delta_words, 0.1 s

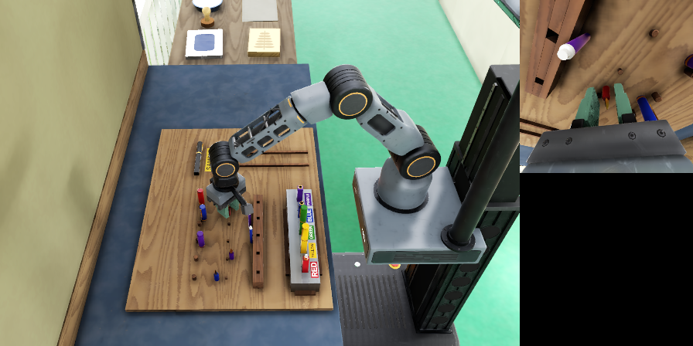R -100 1046 849, 0 100 0, -70 0 -72, 27. Base. Camera 1088, -1 73 68, 100 1 0

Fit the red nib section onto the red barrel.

R down 5 tipaway 0 B500500500
